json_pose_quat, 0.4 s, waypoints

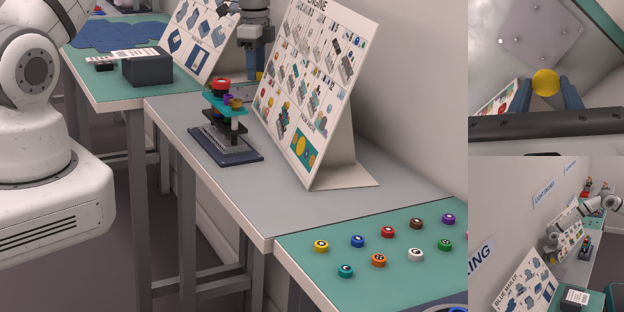R 700 195 71, 3 -5 -100, 89 46 1, 41. Base. Camera -191 -827 481, 57 70 -42, 78 -62 2
{"arm": {"position": [0.700, 0.195, 0.071], "rotation": [0.027, 0.519, 0.854, -0.013], "gripper": 0.041}, "base": [0.000, 0.000, 0.000]}

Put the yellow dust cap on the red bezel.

{"arm": {"position": [0.573, 0.119, 0.134], "rotation": [0.016, 0.679, 0.734, -0.012], "gripper": 0.035}}
